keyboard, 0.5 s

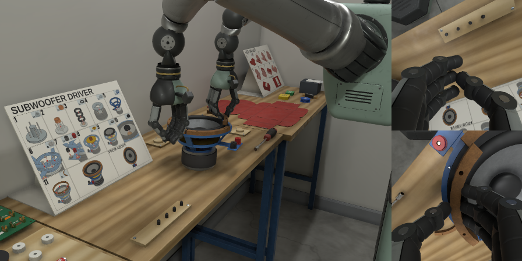R 103 354 1235, 0 100 0, -93 1 -37, 9, tips 0 -16 145, 23 14 146, 0 11 147, -23 14 147. L -60 326 912, 0 100 -2, -85 0 -53, 0, tips 0 8 144, 23 -2 145, 0 -7 148, -23 -2 145. Base. Camera 1380, 1 32 95, 100 -3 0

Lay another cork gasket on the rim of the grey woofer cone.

R> d5 r1 w2 j1 x9
